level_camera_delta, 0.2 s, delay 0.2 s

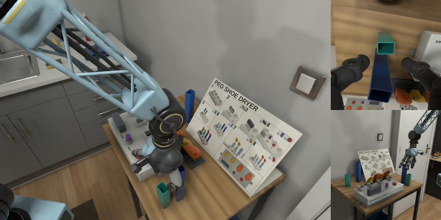R -22 571 358, -4 100 4, -60 -5 80, 53, tips 0 -39 176, 30 125 157, 0 37 178, -30 125 157. Base. Camera 753, -2 64 77, 100 3 0

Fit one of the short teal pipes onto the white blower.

R498526499500497499500t500500500i500500500m500500500r500500500 B500500500
